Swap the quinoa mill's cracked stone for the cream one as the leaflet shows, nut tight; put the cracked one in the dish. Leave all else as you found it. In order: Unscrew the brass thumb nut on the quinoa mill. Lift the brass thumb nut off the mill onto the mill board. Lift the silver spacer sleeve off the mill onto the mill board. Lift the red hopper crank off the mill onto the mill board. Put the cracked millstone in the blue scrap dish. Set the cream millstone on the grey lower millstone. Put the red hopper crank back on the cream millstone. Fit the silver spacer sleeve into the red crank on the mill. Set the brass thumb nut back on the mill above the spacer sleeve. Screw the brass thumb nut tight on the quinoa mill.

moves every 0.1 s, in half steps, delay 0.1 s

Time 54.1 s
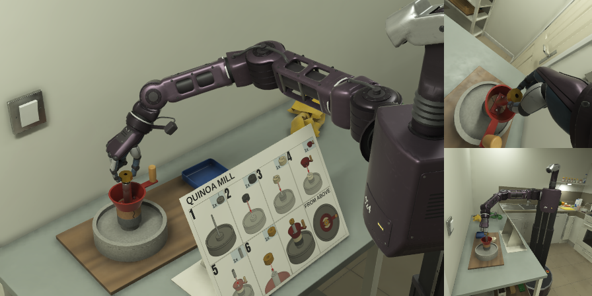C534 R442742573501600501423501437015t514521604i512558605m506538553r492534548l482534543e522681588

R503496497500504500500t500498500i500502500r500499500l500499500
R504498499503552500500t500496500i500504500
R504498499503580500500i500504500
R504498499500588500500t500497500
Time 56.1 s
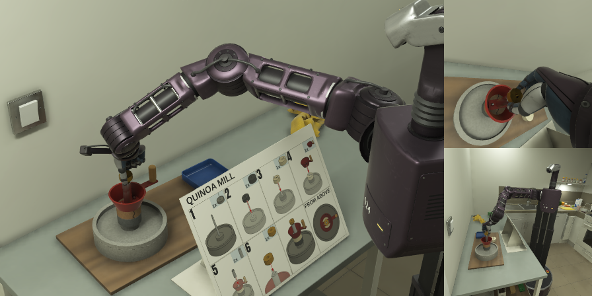C534 R442742573500600500496500600015t513520604i512560605m506536561r492534555l482533549e503669566

R505498496500378500500t502520494i503480494m500500497r500500498l501501498e580522598
R503496497500378500500t501520494r500500498l500500498
R503496497498378501500m500500497r500500498l500500498e578526573
R503496497498388501500r500500498l500500498
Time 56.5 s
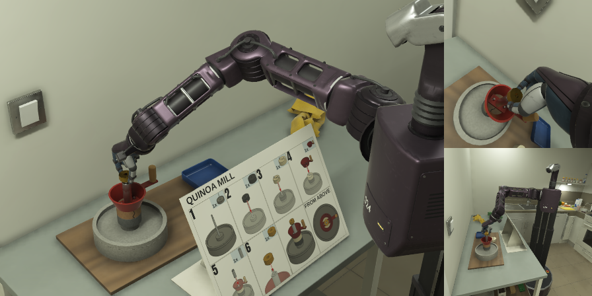C534 R443743573501600500427501568014t514521604i512559605m506537557r492534552l483534547e517670583

R503496497498400501500
R503496497498410501500t500518495m500500498r500500498l500500498
R503496497498418501500
R502496499500424503500
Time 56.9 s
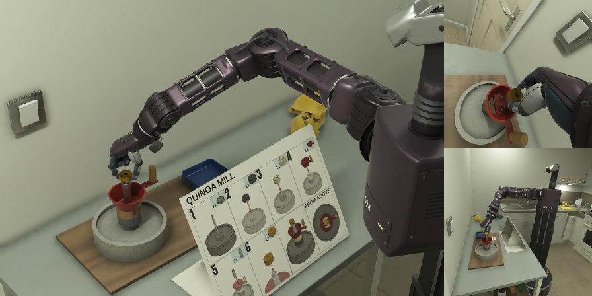C534 R443742573502600500400501504014t513522604i512560605m506537555r492534549l482534544e525673590

R502496499501428502500t501517495m500501499r500501499l500501499
R502496499500424500500
R502496499500412500500t501516495i503481494e475554476
R503496497498412501500r499501499l500501500
